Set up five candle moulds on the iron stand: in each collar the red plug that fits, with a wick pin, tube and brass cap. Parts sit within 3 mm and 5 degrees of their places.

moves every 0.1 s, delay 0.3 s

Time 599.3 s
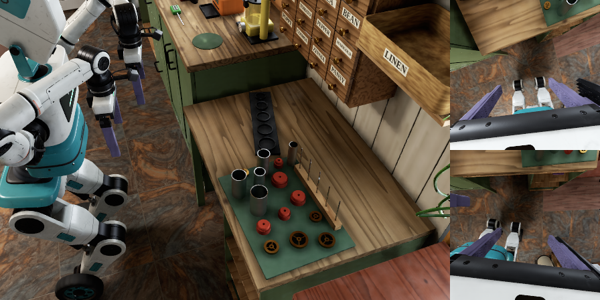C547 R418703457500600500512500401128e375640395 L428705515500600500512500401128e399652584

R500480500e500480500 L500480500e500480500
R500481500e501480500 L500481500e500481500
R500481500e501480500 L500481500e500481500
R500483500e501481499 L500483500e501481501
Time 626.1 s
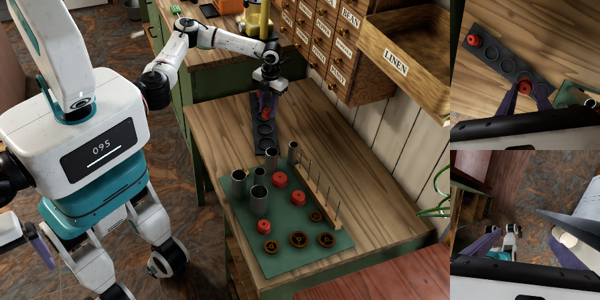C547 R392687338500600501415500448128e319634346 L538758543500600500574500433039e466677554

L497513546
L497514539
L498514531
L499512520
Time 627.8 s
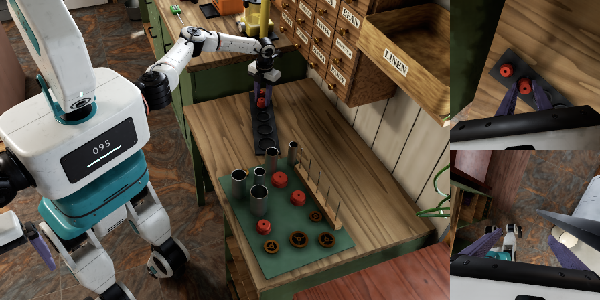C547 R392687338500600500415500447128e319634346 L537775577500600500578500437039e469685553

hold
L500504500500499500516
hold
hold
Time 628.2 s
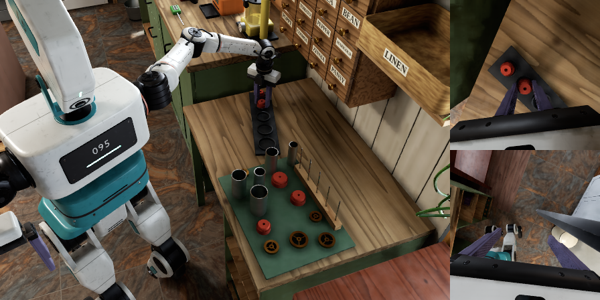C547 R392687338500600501415500448128e319634346 L537777577500600500583500444039e470685553

hold
hold
hold
hold
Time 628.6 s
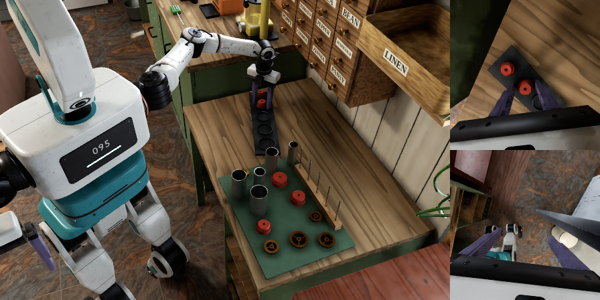C547 R392687338500600501415500448128e319634346 L537778577500600500583500444055e470685553

hold
L500491500500500500506
L500481500
L499474497
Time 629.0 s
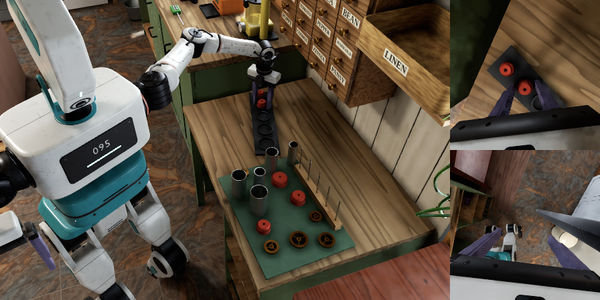C547 R392687338500600500415500448128e319634346 L537778577500600500583500444055e470685553

L499472492500501500500e489489503
L499474480e488490504
L498478466e487491504
L498482456500501500500
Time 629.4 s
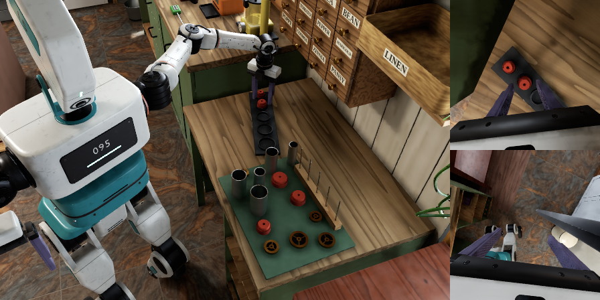C547 R392687338500600500415500447128e319634346 L537769576500600501583500444061e468682554

L497486451
L497489449499502501500
L497490448e499497500
L498491447499501500500e504498499
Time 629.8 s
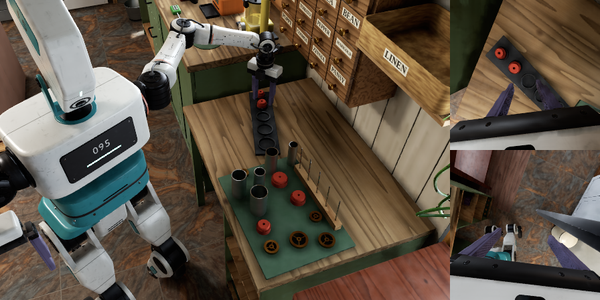C547 R392687338500600500415500448128e319634346 L536760560501600501582500443061e462677555

L498492447499501500500e506500499
L497493447499502501500
L498493447
L497494448499502500500
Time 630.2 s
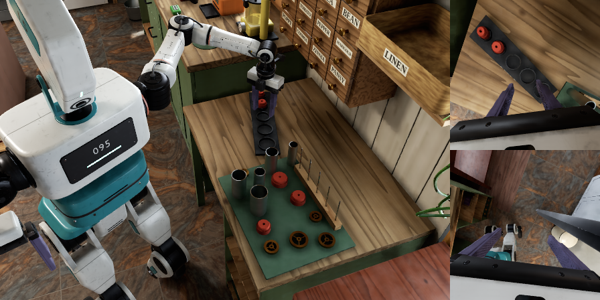C547 R392687338500600500415500448128e319634346 L534755538501600501581500441061e461675555

L497494448e519503495
L497495448499501500500e525506492
L498495447499501501500
L498495447499502501500
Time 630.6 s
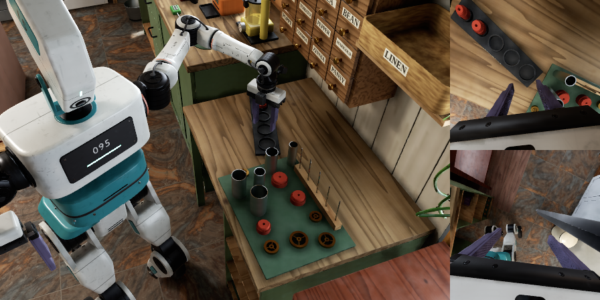C547 R392687338500600500415500448128e319634346 L532752515501600501579500439061e467674554

L497495448
L497495448500501500500
L497496447500502500500
L497497447
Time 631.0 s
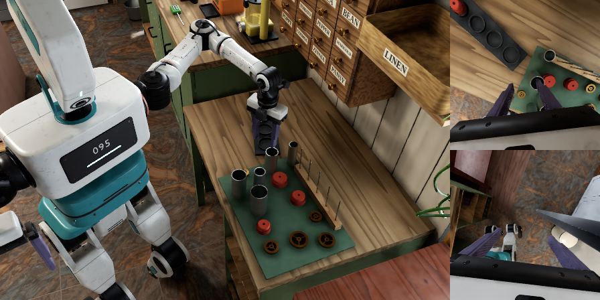C547 R392687338500600500415500448128e319634346 L531750492500600501578501438061e480676549

L497497447499502500500
L497497448
L497498448499501500500
L498499447499501500500
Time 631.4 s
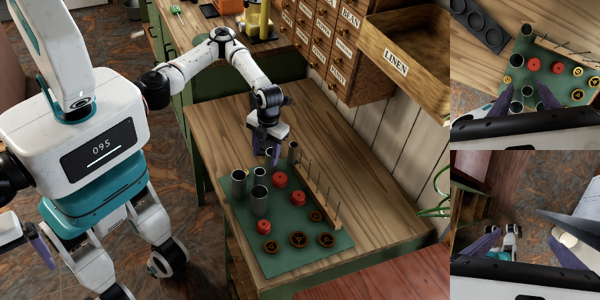C547 R392687338500600500415500447128e319634346 L529748469500600501577501436061e496677539

L498500448500502500500
L497503449e526502456
L497505452499501500500
L498509461
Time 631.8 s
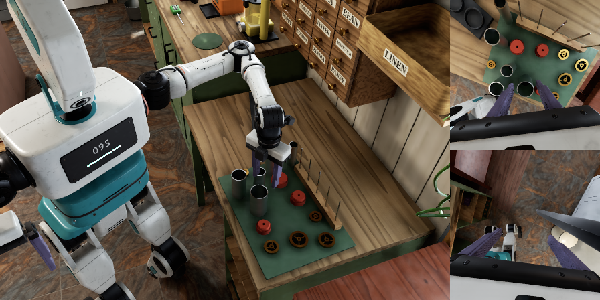C547 R392687338500600500415500447128e319634346 L527747446500600501576501435061e511680522

L499516472499501500500
L500526486
L500533496
L500535500
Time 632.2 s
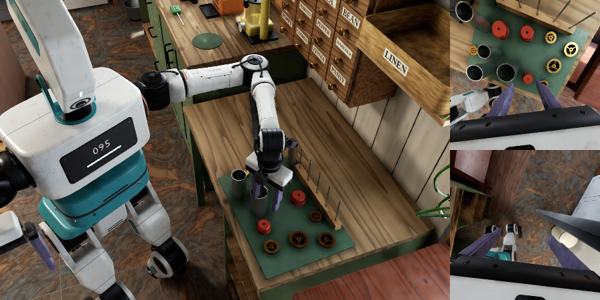C547 R392687338500600500415500447128e319634346 L526751427500600501575501434061e520681503

L500532501
L500524500
L500516500
L500508500
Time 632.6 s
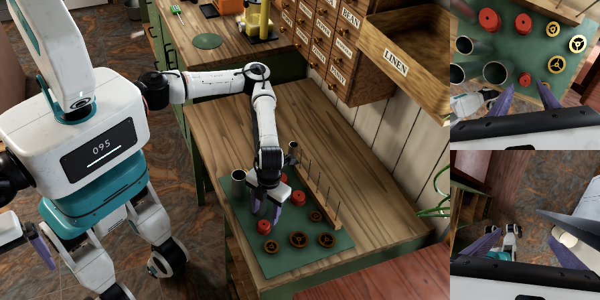C547 R392687338500600500415500447128e319634346 L526765425499600501574501433061e521686499

hold
hold
L500509501
L499517501
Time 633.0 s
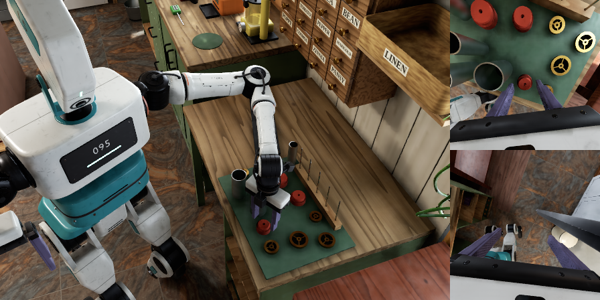C547 R392687338500600500415500448128e319634346 L526771425500600500574501433061e521688498

L499518501
L500514500
L500508500
hold
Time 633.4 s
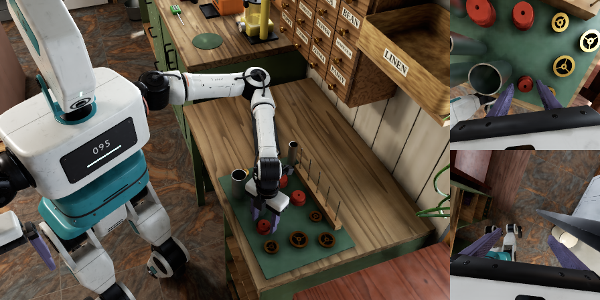C547 R392687338500600501415500448128e319634346 L526775425500600500574501433061e521690498

hold
L500500500500500500478
hold
hold
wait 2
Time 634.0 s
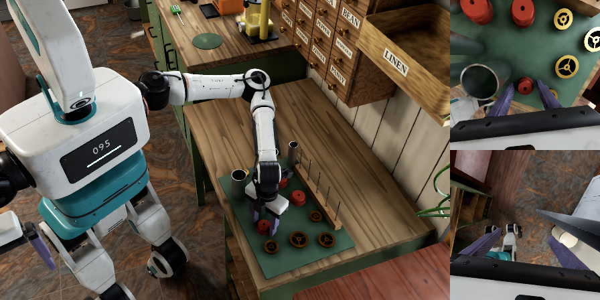C547 R392687338500600501415500448128e319634346 L526778425500600500574500433061e521691498

hold
L499499500500500500491
L500492500
L500482500
L500473500
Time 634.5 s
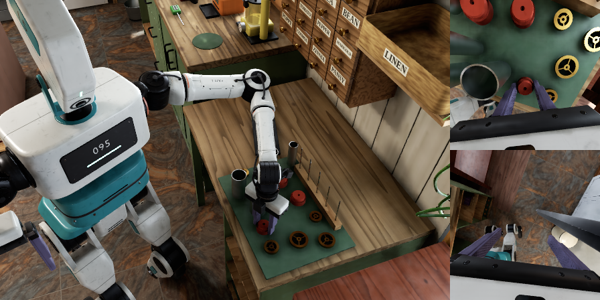C547 R392687338500600501415500448128e319634346 L526778425500600500574500433046e521691498

L500468500
L500471500
L500479500
L500489500
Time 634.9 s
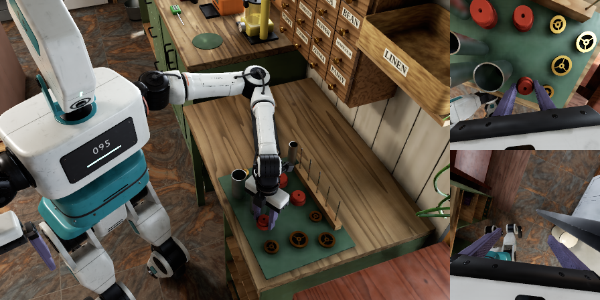C547 R392687338500600501415500448128e319634346 L526769425500600500574500433046e521689499

Le501494498
hold
hold
L500491500
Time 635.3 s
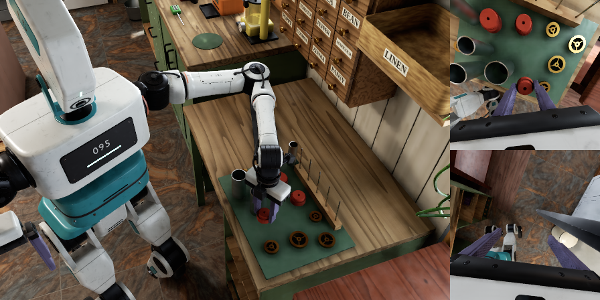C547 R392687338500600501415500448128e319634346 L525762425500600500574500433046e521686500

L500481501
L501475506
L501474513
L502478528
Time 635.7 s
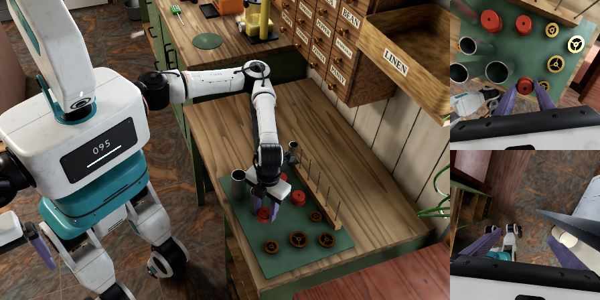C547 R392687338500600500415500448128e319634346 L526759425500600500574500433046e521684500

L502484541
L503491549
L503495553
L503498554
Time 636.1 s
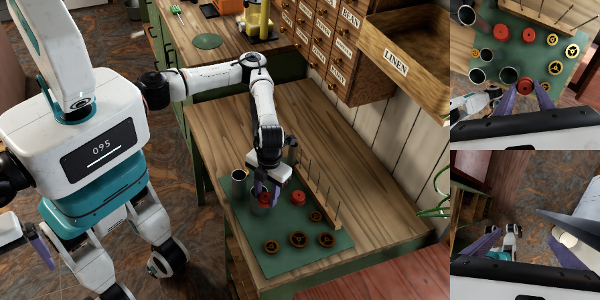C547 R392687338500600501415500448128e319634346 L526749434500600500574500433046e519681507

L503500554501500500500
L503501554
L503502553
L503503553
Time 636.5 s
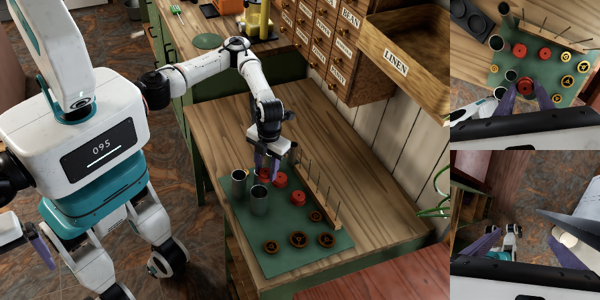C547 R392687338500600501415500448128e319634346 L528747457500600500574500433046e508679527

L503503554e462499527
L503503554e463500522
L503504553
L504505553
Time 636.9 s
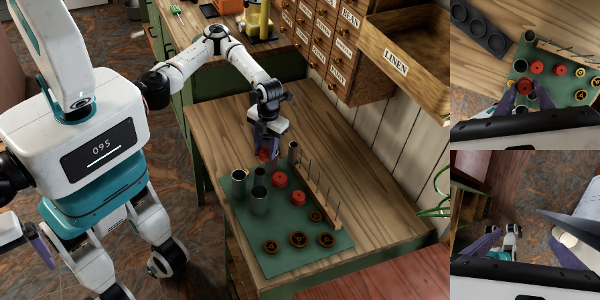C547 R392687338500600501415500448128e319634346 L530748480500600500574500433046e491676542

L504506553
L503506553
L503507554e476499507
L503508553e481503505
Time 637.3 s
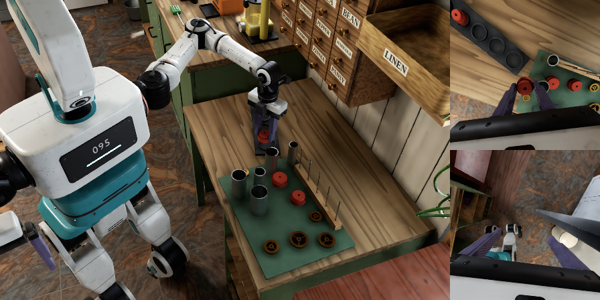C547 R392687338500600501415500447128e319634346 L532750504500600500574500433046e476676551

L503509553
L504510552
L503513552
L503516549e497506501
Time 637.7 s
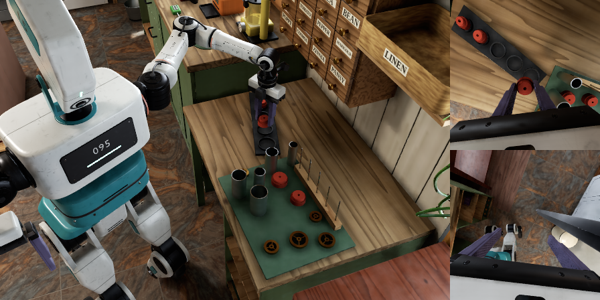C547 R392687338500600501415500448128e319634346 L534754527500600500574500433046e465675554

L503519546
L502521537
L502522527
L502519515
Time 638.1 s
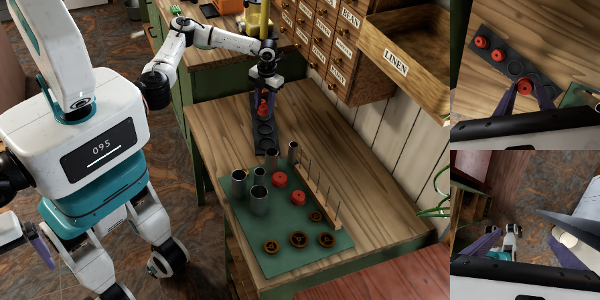C547 R392687338500600501415500447128e319634346 L535760549500600500574500433046e462676555

L501514506
L500507502
hold
hold
